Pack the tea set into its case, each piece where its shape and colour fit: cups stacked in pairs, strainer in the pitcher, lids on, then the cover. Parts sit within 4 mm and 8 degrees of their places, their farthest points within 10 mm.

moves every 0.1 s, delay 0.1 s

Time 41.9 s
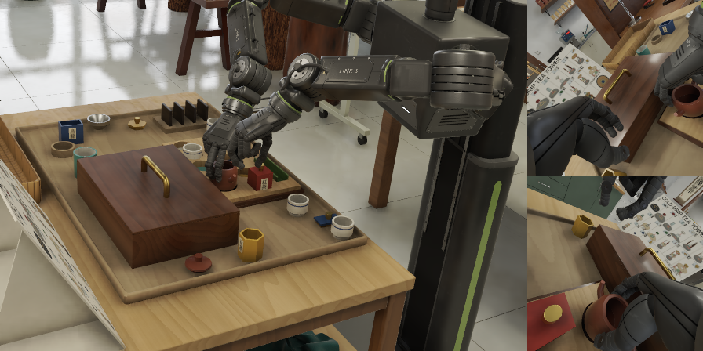C527 R498688616500600500449500414051t513508605i520571605m505572605r491535547l482535543e506613705 L510667585500600500599500516020t512477604i520444605m505444605r492466556l483467550e588602540

R501505501
hold
hold
Rt500516498m499493500r500501500
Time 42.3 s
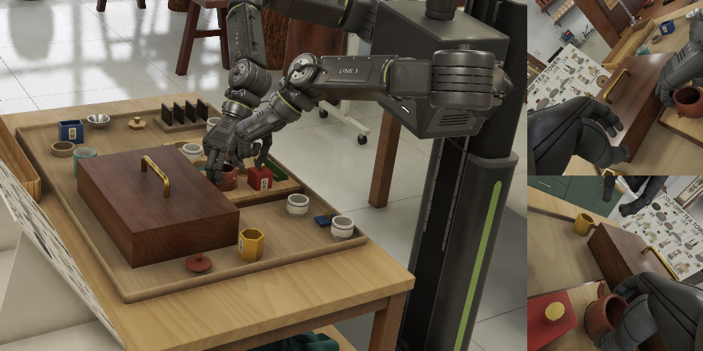C527 R498690616500600500449500414051t513508605i520571605m505572605r491535547l482535543e506614705 L510667585500600500599500516020t512477604i520444605m505444605r492466556l483467550e588602540

hold
hold
R501502501
R501504501
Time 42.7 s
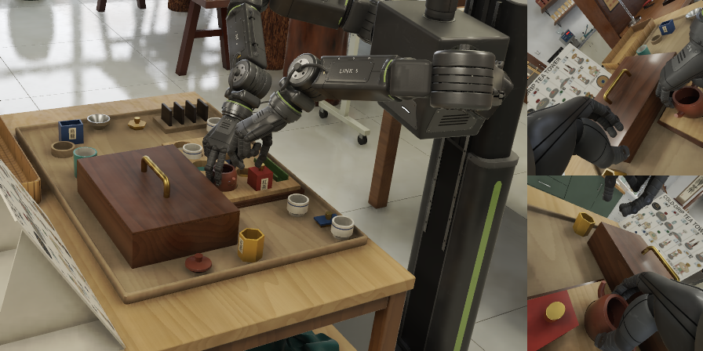C527 R498690616500600500449500414051t512508604i520572605m505572606r491536547l482535543e506614705 L510667585500600500599500516020t512477604i520444605m505444605r492466556l483467550e588602540

R501506501
R501505501t501511499i500494500m500493499
Rt500504500i500498500m500498500
Rt500499500i500501500m500501500
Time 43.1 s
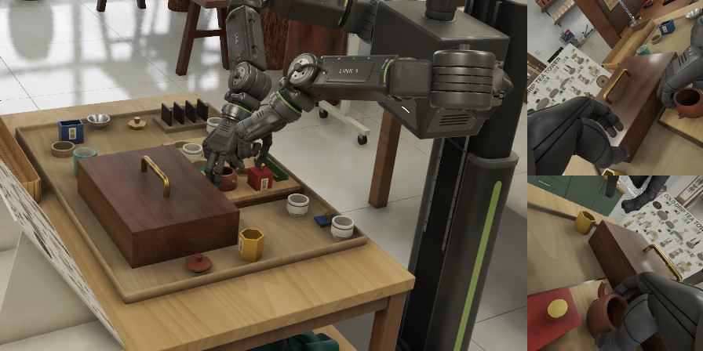C527 R498692616500600500449500414051t512508604i520572605m505572606r491536547l482535543e506616705 L510667584500600500599500516020t512477604i520444605m505444605r492466556l483467550e588602540

R501499501t500499500i500502500m500502500
R501498501t500499500i500502500m500502500
R501493501t500498500i500503500m500503500
R501487501t500495500i500504500m500504500r500499501l500500501
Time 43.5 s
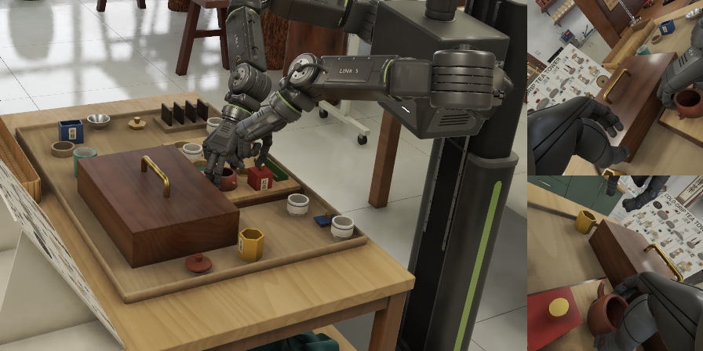C527 R498692616500600500449500414056t512506604i520574605m505575606r491536547l482535543e506616705 L510667585500600500599500516020t512477604i520444605m505444605r492466556l483467550e588602540

R501476500i500503500m500502500r500500503l500499503
R501468500t500497500r500499504l500499502
R501468501l501499504e505478503
R501474501m501500500r500498503l500500503
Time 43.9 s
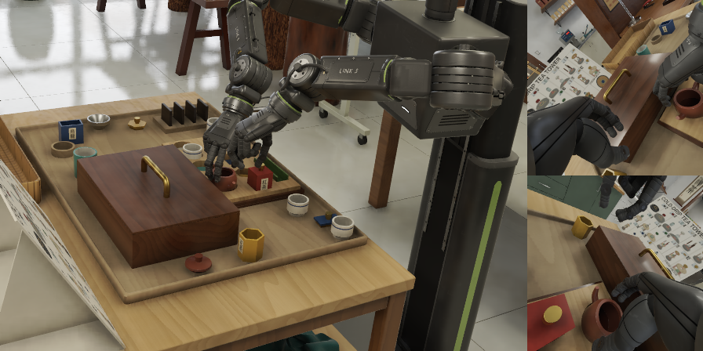C527 R498685616499600500449500414063t512501604i520577606m505577606r491535550l481534545e507610706 L510667585500600500599500516020t512477604i520444605m505444605r492466556l483467550e588602540

R501484501r500499504
Rr500499503
Rl501500501
Rr500500501
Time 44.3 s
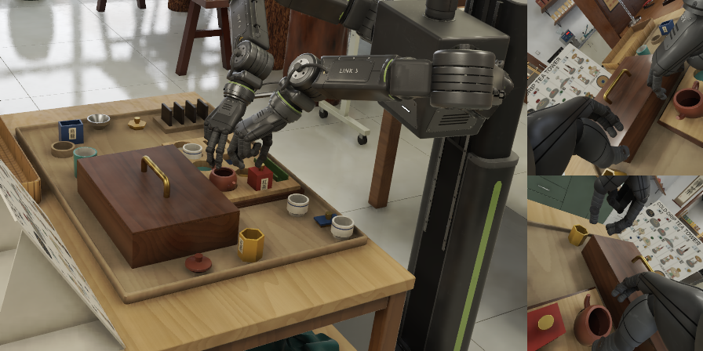C527 R498680616500600500449500414063t512501604i520577606m506577606r491534554l481534548e508607706 L510667585500600500599500516020t512477604i520444605m505444605r492466556l483467550e588602540

hold
Rr500500501l500499501
L501499501 B500497501
B501490503
B502479507
B504467511
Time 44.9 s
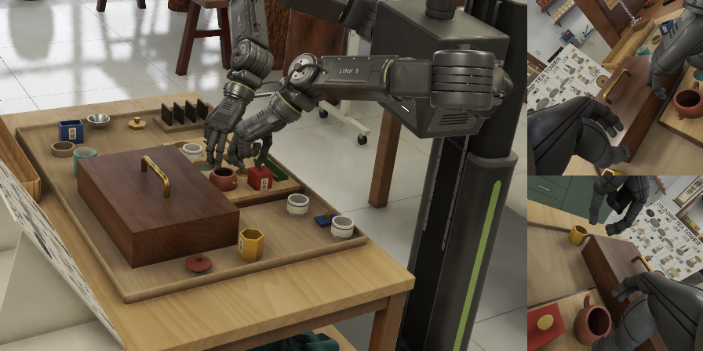C527 R498679617499600501450500413063t512501604i520577606m506577606r491534556l482533550e506607709 L510667585500600501599500517020t512477604i520444605m505444605r492466556l483467550e588602543

B505456514
B506447517
R500499502 B507440519
B508435521
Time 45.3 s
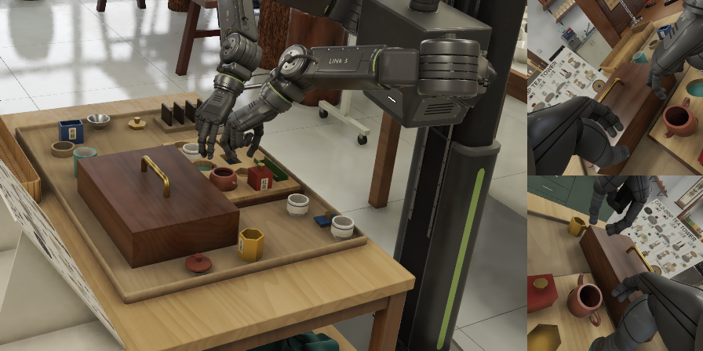C527 R491680630500600500454500411063t512501604i520577606m506577606r491534556l482533550e494607723 L504667599500600500598500521020t512477604i520444605m505444605r492466556l483467550e584602561

B508431522
B508430523
B508431523
B508435521
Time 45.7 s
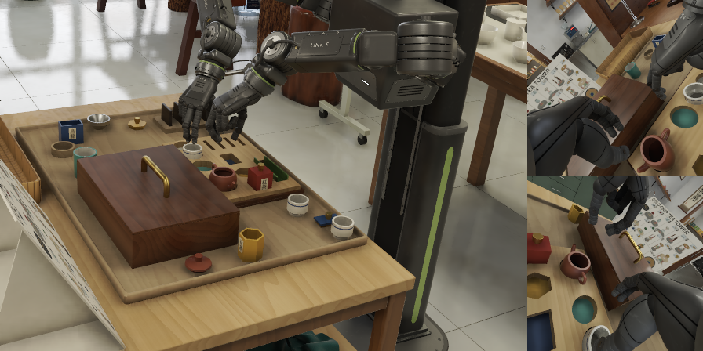C527 R480679647500600500459500409063t512501604i520577606m506577606r491534556l482533550e478607740 L495666617500600500596500527020t512477604i520444605m505444605r492466556l483467550e578602585

B507440519
B506447517
B505455515
B504465512
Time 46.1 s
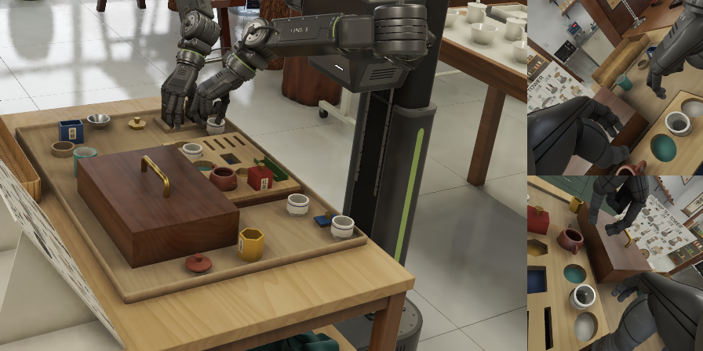C527 R470679662500600500464500407063t512501604i520577606m506577606r491534556l482533550e464607753 L487666633500600500595500533020t512477604i520444605m505444605r492466556l483467550e571602603

B503477508
B501489504
hold
hold
